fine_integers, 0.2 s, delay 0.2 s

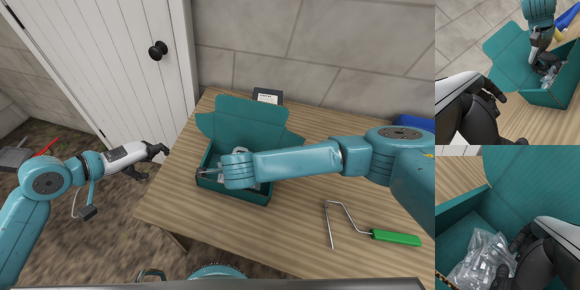R 425 -67 30, 0 0 -100, 95 -32 0, 12, tips 18 28 106, 17 67 108, 6 43 73. L 401 159 122, 28 -33 -90, -58 69 -43, 44, tips 15 -7 120, 14 -88 120, 6 -43 75. Base. Head -1 53. Camera 134 -1 558, 60 -1 -80, -2 -100 0
42508,-6749,3018,25503,18326,-92,1222,1768,2772,10640,1726,6668,10834,613,4320,7293,40052,15943,12243,-10013,27487,-6145,4384,1490,-666,12002,1442,-8783,12033,608,-4317,7451,0,0,0,-185,9238

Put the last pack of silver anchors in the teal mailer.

42511,-6782,2865,25509,18333,-83,3371,1486,1261,10768,1539,8127,10833,613,4325,7349,40070,15915,12204,-10015,27490,-6147,4391,1479,-690,11923,1438,-8785,12029,610,-4319,7462,-1,-5,3,-156,9244
